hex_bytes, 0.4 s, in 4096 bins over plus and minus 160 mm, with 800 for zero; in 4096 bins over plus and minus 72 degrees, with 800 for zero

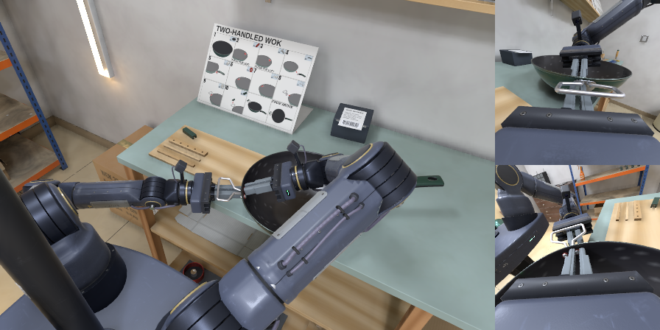R 7 664 639, -93 35 5, 12 18 98, 7. L -23 678 640, 100 -1 0, 0 -3 -100, 7. Base. Camera 746, 0 67 74, 100 0 0

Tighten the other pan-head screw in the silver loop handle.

7FF8017FA800800800FFB7FE8087FD891802988FF9800800800
